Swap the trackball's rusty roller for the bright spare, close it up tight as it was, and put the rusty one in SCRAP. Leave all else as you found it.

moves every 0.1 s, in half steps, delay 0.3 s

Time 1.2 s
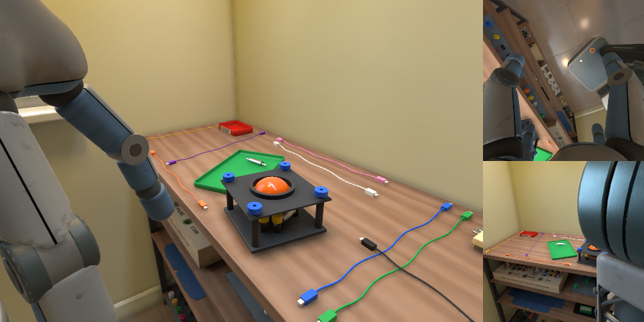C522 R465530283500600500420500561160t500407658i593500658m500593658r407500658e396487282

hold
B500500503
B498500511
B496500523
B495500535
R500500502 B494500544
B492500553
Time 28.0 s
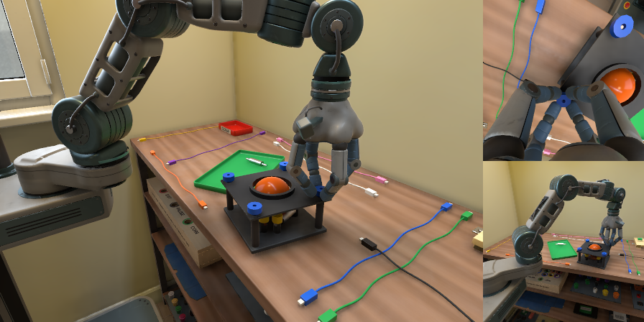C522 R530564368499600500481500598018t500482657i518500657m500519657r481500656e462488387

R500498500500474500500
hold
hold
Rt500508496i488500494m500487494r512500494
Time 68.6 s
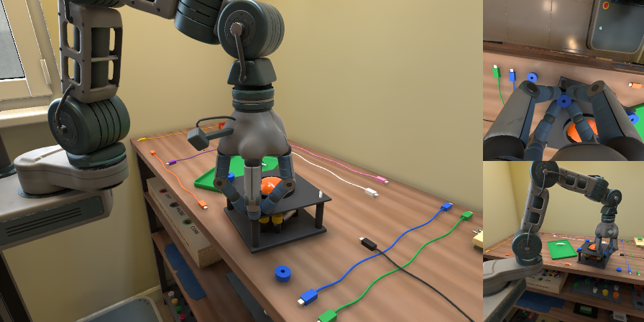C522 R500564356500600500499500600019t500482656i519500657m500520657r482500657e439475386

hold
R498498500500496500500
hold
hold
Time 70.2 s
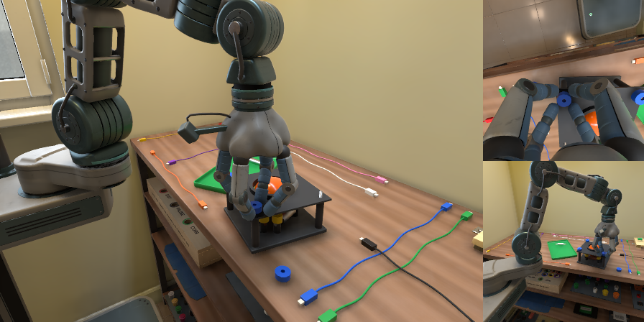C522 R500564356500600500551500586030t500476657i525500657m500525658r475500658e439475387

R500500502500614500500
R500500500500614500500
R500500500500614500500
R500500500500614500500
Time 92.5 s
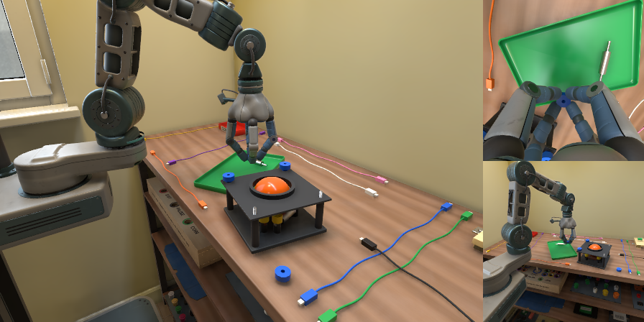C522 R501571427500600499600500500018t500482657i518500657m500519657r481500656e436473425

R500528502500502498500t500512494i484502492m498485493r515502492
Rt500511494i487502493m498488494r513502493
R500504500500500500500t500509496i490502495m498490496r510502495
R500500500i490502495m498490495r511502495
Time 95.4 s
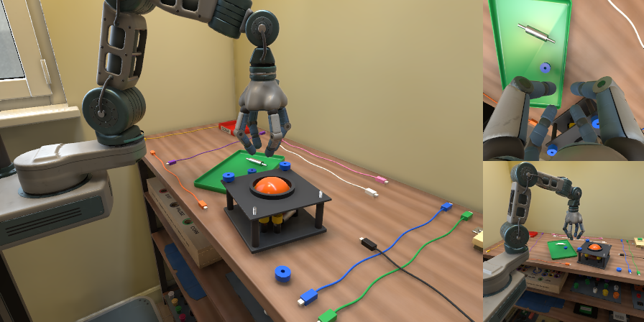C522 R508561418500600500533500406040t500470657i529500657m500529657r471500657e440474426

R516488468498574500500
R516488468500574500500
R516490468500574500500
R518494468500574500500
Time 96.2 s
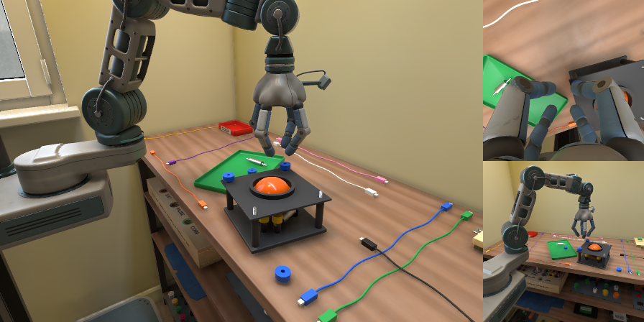C522 R516557405500600500431500428040t500470657i529500657m500529657r471500657e447478422

R508508488500532500500
R503506495500514500500
hold
hold
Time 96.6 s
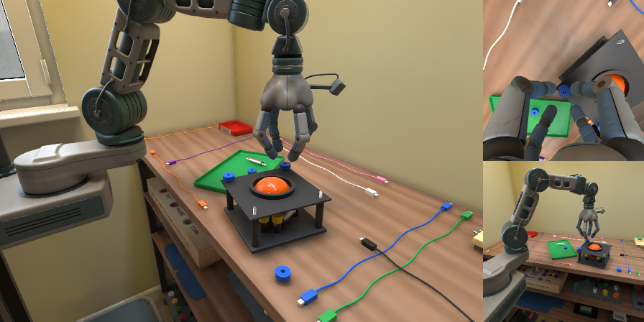C522 R519557399500600500407500464040t500470657i529500657m500529657r471500657e450480419

R500498500500500500500
hold
hold
R498512500
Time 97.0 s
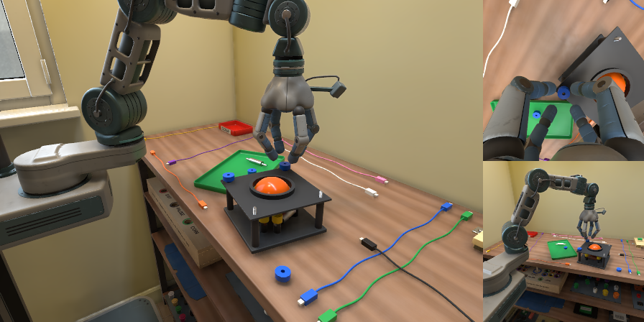C522 R519558399500600500405500468040t500470657i529500657m500529657r471500657e451480419

R498526500
R498532500
R498528500
R498516500
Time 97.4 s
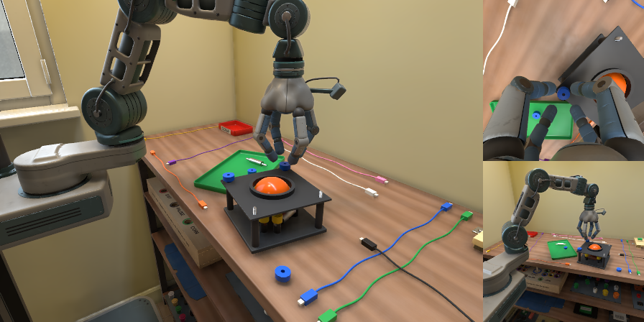C522 R519559399500600500405500468040t500470657i529500657m500529657r471500657e451480419

R500506500
hold
hold
R500500500t500504500i495500500m500496500r504500500
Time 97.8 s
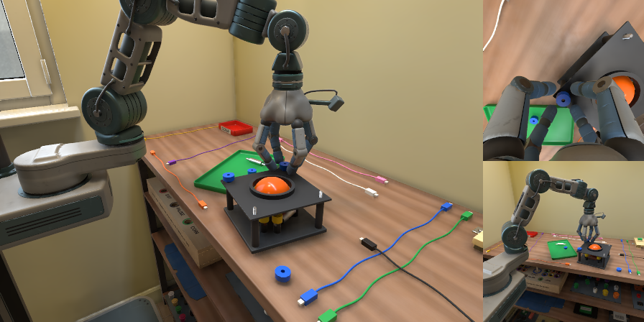C522 R518564399500600500405500468040t500470657i529500657m500529657r471500657e452481419

hold
Rt500504500m500496500
Rt500504500i495500500m500496500r504500500
Rt500504500i495500500m500496500
Rt500504500i495500500m500496500r504500500
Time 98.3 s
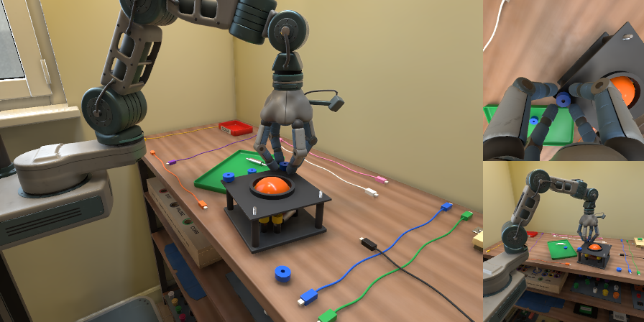C522 R519564399500600500405500468034t500474657i525500657m500526657r474500657e452481419

Rt500504500i495500500m500496500r504500500
Rt500504500i498500500m500496500
Rt500502500i501500500m500501500r499500500
Rt500505497i490500495m500492496r508500496
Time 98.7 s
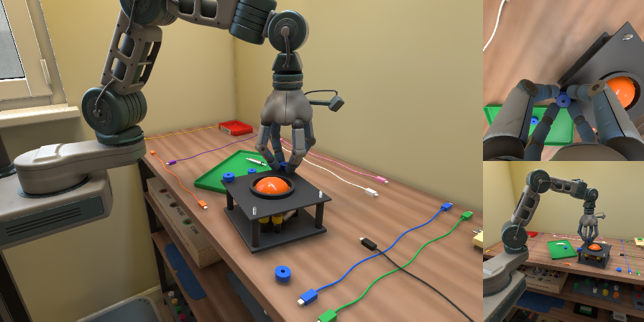C522 R519564399500600500405500468024t500479657i520500658m500522657r478500657e452481419

Rt500510494i481500490m500483491r517500491
Rt500514492i475500486m500476487r523500488
R500498500500474500500
R500498502500430500500t500508496i484500492m500485492r515500493
R498498502500398500500t500509496i483500491m500484492r516500492
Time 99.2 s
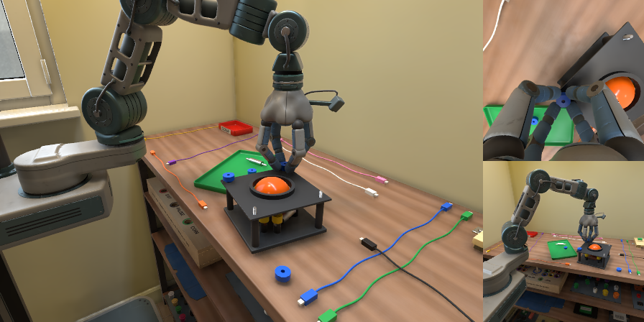C522 R519564399500600500405500468019t500481656i518500657m500520657r480500656e452481419

R498498500500388500500t500510495i481500490m500481490r518500491
R498498500502386500500t500512494i478500488m500479489r521500489
R498498500502384500500t500513493i477500487m500478488r522500488
R498498500500384500500
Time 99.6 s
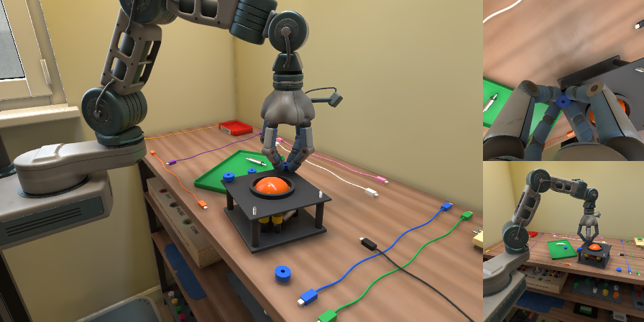C522 R519564399500600500435500424019t500481656i518500657m500520656r480500656e452480418

R500498500500386500500
R500498498500386500500
R500498498500386500500
R500498498500386500500
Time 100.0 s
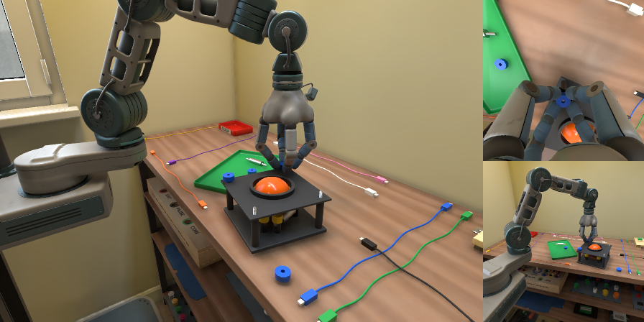C522 R519564399500600500513500401019t500482656i518500657m500519656r480500656e451479416

R500498498500386500500
R500498498500386500500
R500498498500386500500
R502498498500386500500
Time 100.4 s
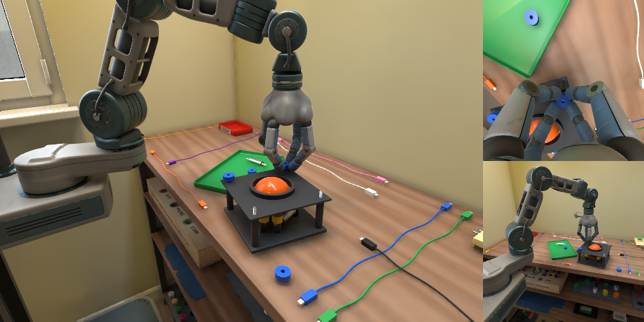C522 R519564399500600500576500435018t500482656i518500657m500519656r480500656e451478414

R502498498500386500500
R502498498500386500500
R502498498500386500500
R502498500500384500500
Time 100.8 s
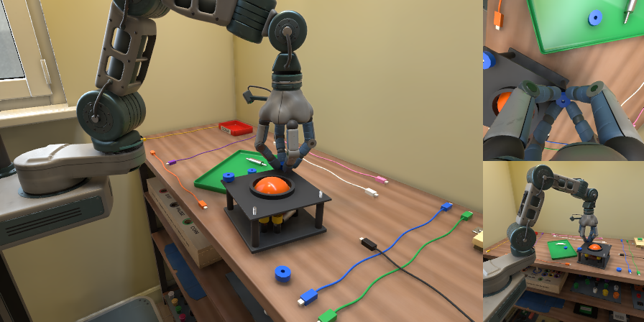C522 R518564399500600500599500512018t500482656i518500657m500519656r480500656e450478411

R502498500500384500500
R502498500500386500500
R502498500500386498500
R502498500500386498500
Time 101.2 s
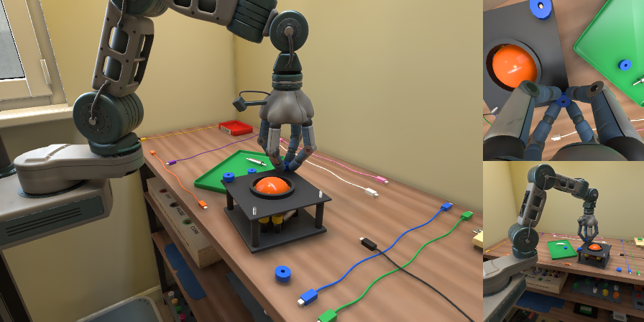C522 R518564399500600500548500588018t500482656i518500657m500519656r480500656e450477408

R502498500500386500500
R502498500500386500500
R502498500500384498500
R502498502500410498500
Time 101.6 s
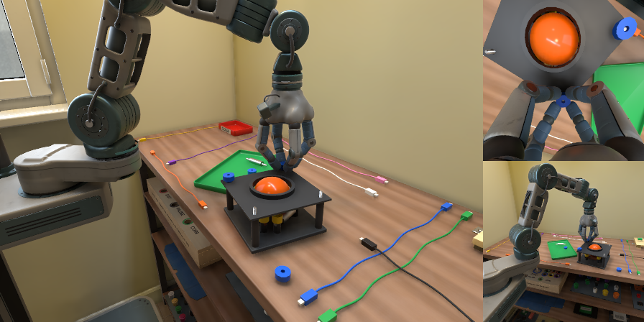C522 R518564399500600500468500595018t500482656i518500657m500519656r480500656e450477405

R500498502500454500500t500512495
hold
hold
hold
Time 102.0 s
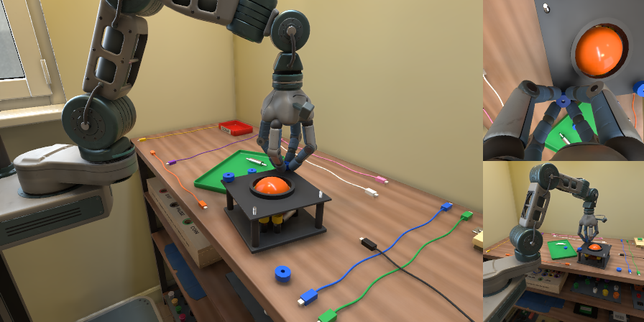C522 R518564399500600500414500551018t500482656i518500657m500519656r480500656e450477402

Rt500506497i488500494m500489495r511500495
R500498502500508500500t500500499i499500500m500501500r499500500
R500498502500548500500t500498500i502500500m500502500r498500500
R500500500500588500500t500496500i504500500m500504500r496500500
R500500500500610500500t500497500
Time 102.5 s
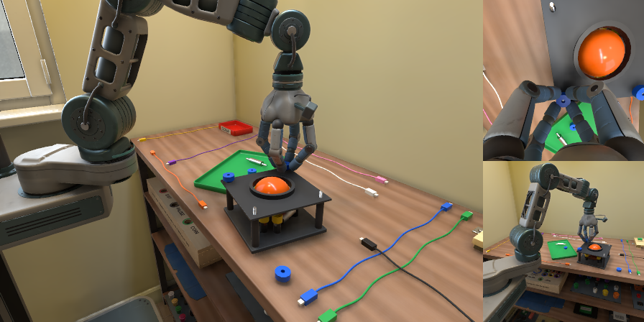C522 R518564399500600500413500550019t500481657i518500657m500520657r480500656e450477402

R500500500500614500500m500501500r499500500
R500500500500614500500t500499500i502500500m500501500
R500500500500614500500t500499500i502500500r500500501
R500500500500614500500t500498501i502500500m500501500r499500501
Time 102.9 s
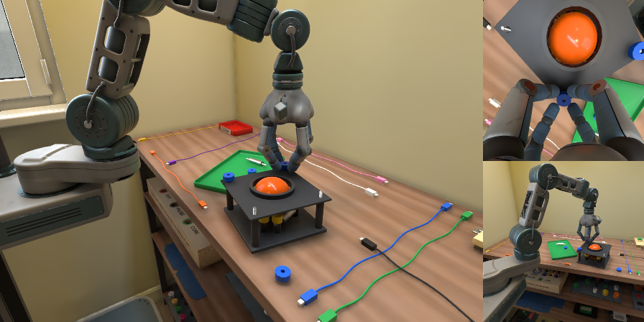C522 R519564399500600500450500587026t500478656i522500657m500523657r477500656e450477404

R500500500500614500500r498500501
R500500500500612500500t500498501i501500500m500501501
R500500500500612502500
R500500500500614502500
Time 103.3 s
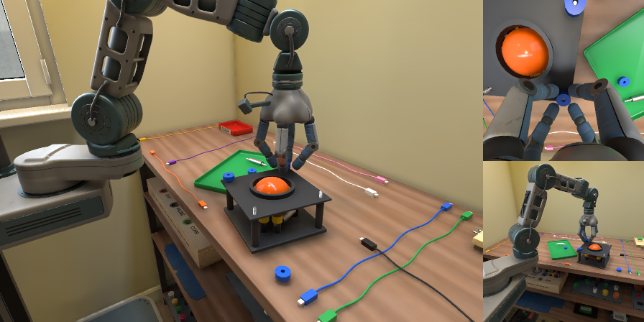C522 R519564399500600500540500592029t500476657i524500657m500524657r476500657e450477407

R500500500500614500500
R498500500500614500500
R498500500500614500500
R500500500500612500500
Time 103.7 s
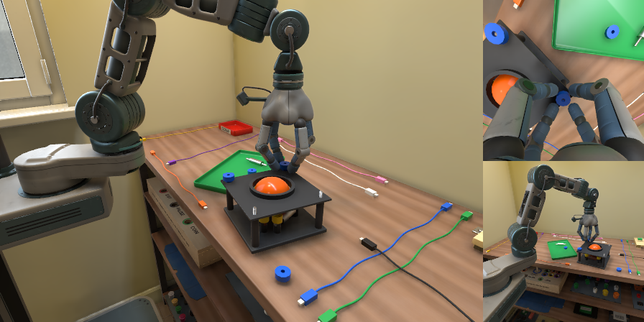C522 R519564399500600500595500532031t500475658i525500657m500525658r475500657e451478410

R500500500500612500500
R500500500500614500500
R500500500500614500500
R500500500500612500500
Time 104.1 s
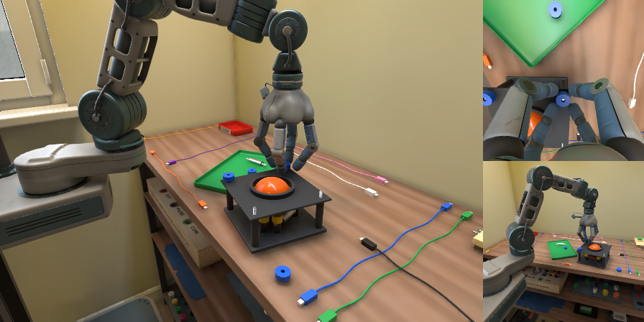C522 R519564399500600500588500452032t500475658i525500657m500525658r475500657e451478413

R500500500500612500500
R500500500500614500500
R500500500500614500500
R500500500500614500500
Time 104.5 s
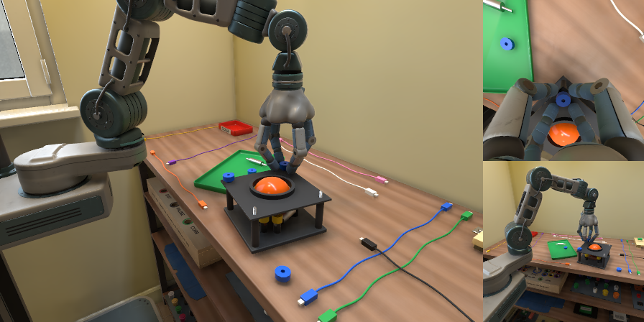C522 R519564399500600500524500403032t500475658i525500657m500525658r475500657e451479415

R500500500500614500500
R500500500500614500500
R500498500500606500500
R500500500500566500500
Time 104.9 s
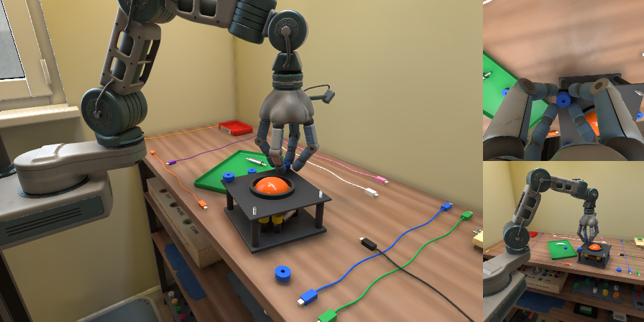C522 R519564399500600500444500417032t500475658i525500657m500525658r475500657e451480417

R500500500498524500500
hold
R500500502500500500500
R500500500
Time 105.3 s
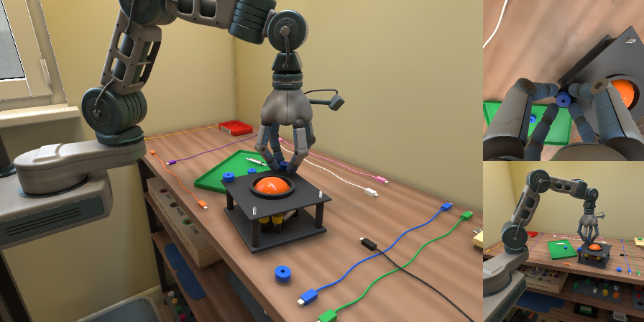C522 R519564399500600500407500464032t500475658i525500657m500525658r475500657e452481419

hold
Rt500505500i495500500m500494500r505500500
hold
R500500500500498500500t500505500i495500500m500494500r505500500
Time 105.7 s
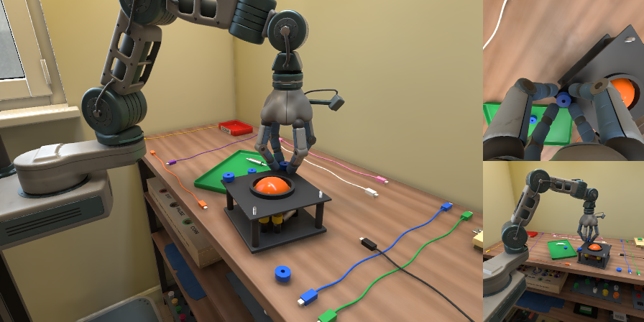C522 R519564399500600500407500464032t500475658i525500657m500525658r475500657e452481419

Rt500505500i495500500m500499500r505500500
R500500500500492500500t500501500i498500500r500500499
R500500500500454500500t500504498i493500497m500491496r508500497
R500500500500410500500t500509495i487500493m500483492r515500493
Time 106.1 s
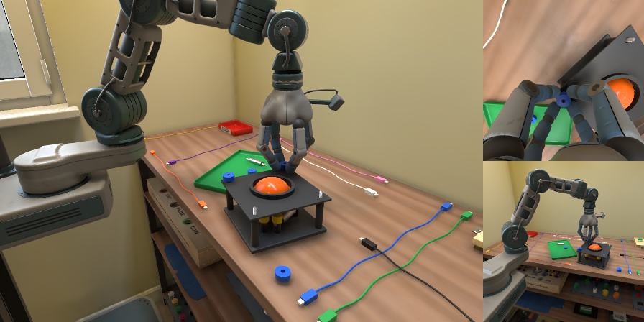C522 R519564399500600500407500464023t500479658i521500658m500521658r479500658e452481419

R500500500500390500500t500512493i482500490m500479489r520500490
R500500500500386500500t500511494
R500498500500386500500
R500498500500386500500
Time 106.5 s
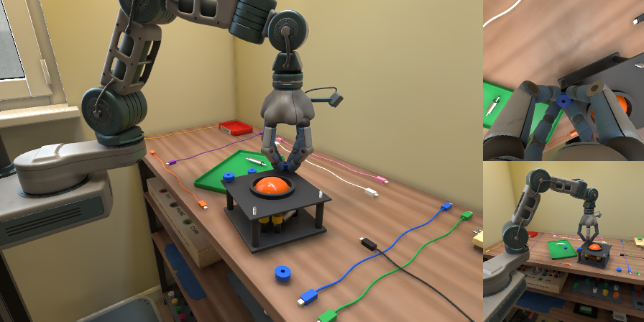C522 R519564399500600500431500428020t500481657i519500657m500520658r480500658e452480418

R500498498500386500500
R500498498500384500500
R500498498502384500500
R500498498502386500500
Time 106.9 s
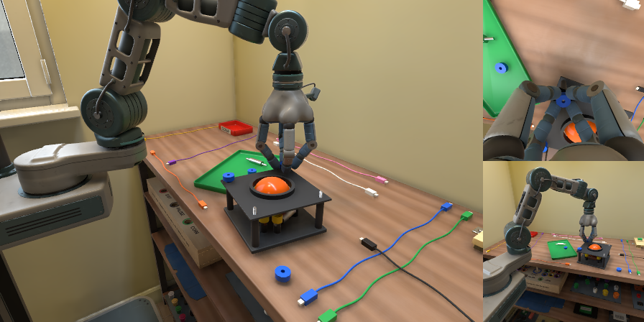C522 R519564399500600500507500400019t500481657i518500657m500519657r481500657e451479417

R500498500500386500500
R500498500500386500500
R502498500500386500500
R502498500500386500500
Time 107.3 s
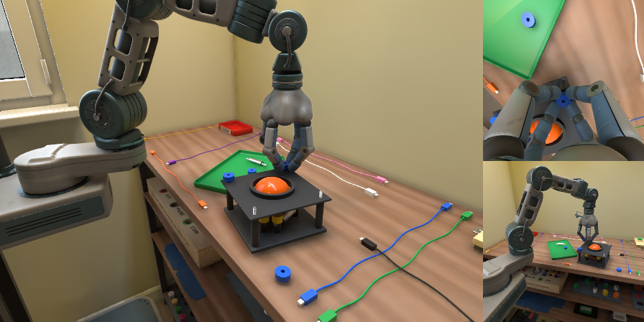C522 R518564399500600500579500438019t500481657i519500657m500519657r481500657e451478414

R502498500500386500500
R502498500500386500500
R502498500500386500500
R502498500500386500500
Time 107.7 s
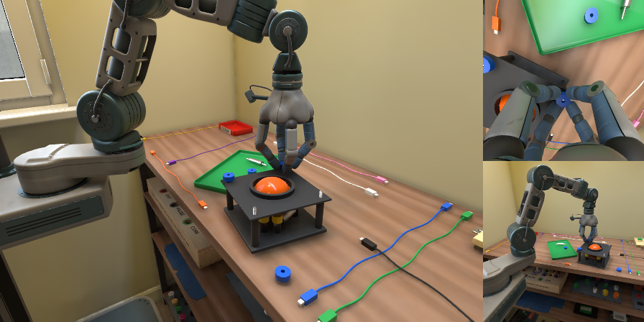C522 R518564399500600500599500517019t500481657i519500657m500519657r481500657e451478411

R502498500500386500500
R500498500500384500500
R500498500500384500500
R502498500500386500500
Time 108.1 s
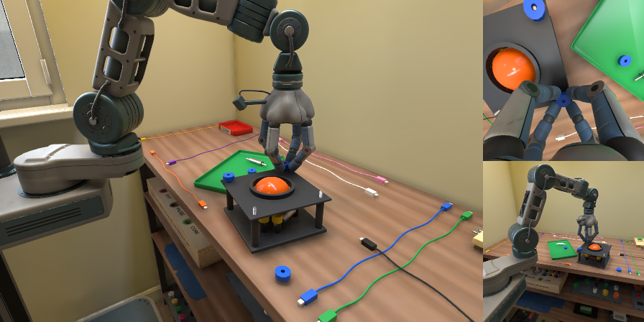C522 R518564399500600500562500578019t500481657i519500657m500519657r481500657e450477408

R502498500500386500500
R500498500502386500500
R500498500502386500500
R500498500500394500500
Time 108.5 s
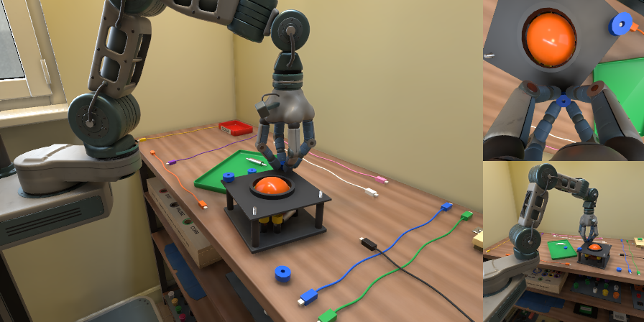C522 R518564399500600500473500596019t500481657i519500657m500519657r481500657e450477405

R500498500500432498500
R500498500500474500500
R500498500500496500500t500508496i486500492m500484492r515500492
Rt500507497i488500494m500487494r512500494
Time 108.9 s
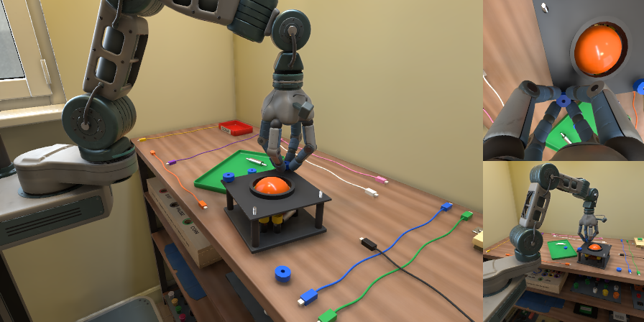C522 R519564399500600500413500550019t500481657i519500657m500519657r481500657e450478402

Rt500505498i491500496m500490496r509500496
Rt500502500i497500499m500497499r503500499
R500498500500508500500t500499500i501500500m500501500r499500500
R500500500500546500500t500497500i503500500m500503500r497500500
R500500500500588500500t500496499i504500499m500504499r496500499
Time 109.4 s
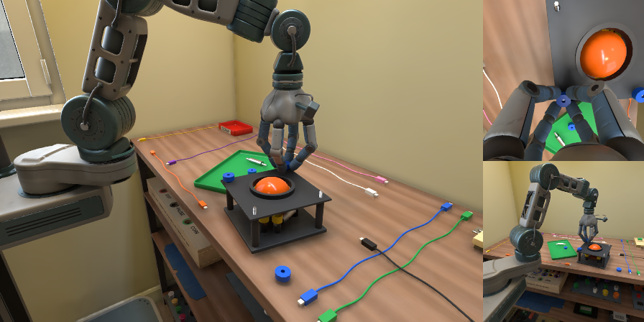C522 R519564399500600500411500546019t500481657i519500657m500519658r481500657e450477401

R500500500500610500500
R500500500500614500500i502500500m500503500
R500500500500614500500i502500500m500502500r498500500
R500500502500614500500t500499501i501500501
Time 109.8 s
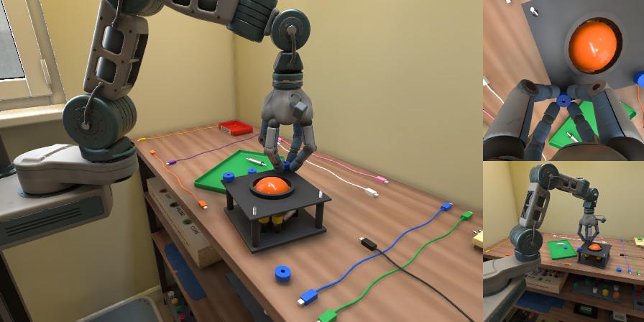C522 R519564399500600500430500572026t500478657i522500657m500523658r477500657e450477403

R500500500500614500500i501500501
R500500500500614502500t500499501
R500500500500614502500
R500500500500614500500
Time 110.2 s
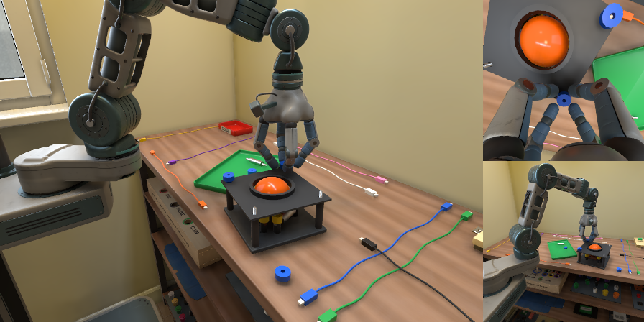C522 R519564399500600500496500600030t500476656i524500657m500525658r475500657e450477406

R498500500500614500500
R498500500500614500500
R500500500500614500500
R500500500500614500500
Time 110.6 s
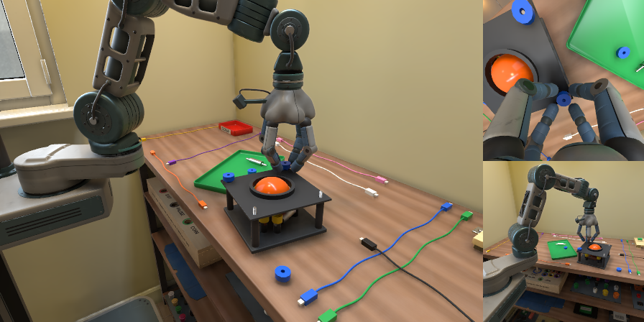C522 R519564399500600500578500562032t500475658i525500658m500526658r475500657e450477409

R500500500500614502500
R500500500500614502500
R500500500500614500500
R500498500500614500500
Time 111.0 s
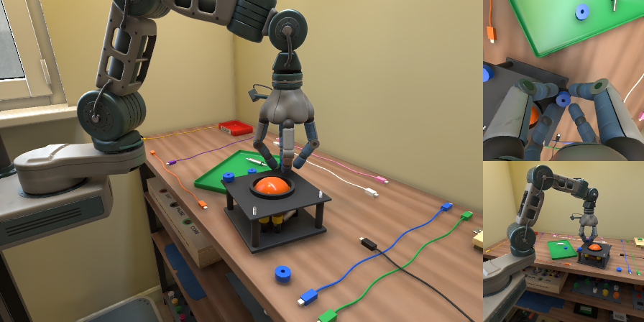C522 R519564399500600500599500484032t500475658i525500658m500526658r475500657e450478412

R500498500500614500500
R502500500498614500500
R500502500498614500500
R500500500500614500500
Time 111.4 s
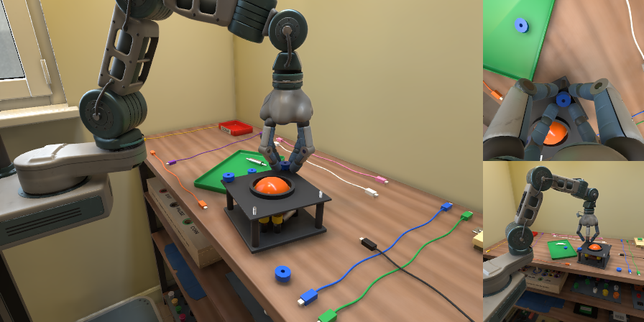C522 R518564399500600500563500422032t500475658i525500658m500526658r475500657e451479414

R500498500500614500500
R500500500500614500500
R500500500500614500500
R500500500500606500500
